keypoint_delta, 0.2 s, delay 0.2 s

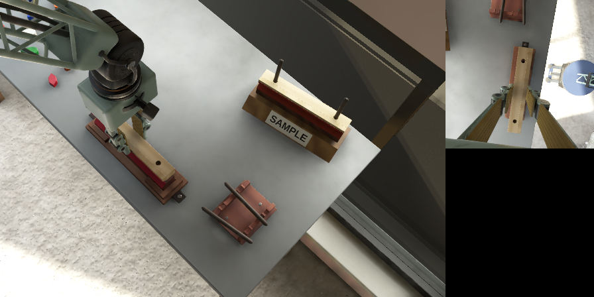R -141 978 470, 0 100 1, -69 0 -72, 36. Camera 1077, 6 91 42, 100 -6 0

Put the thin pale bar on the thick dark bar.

R499512500494501491506500506
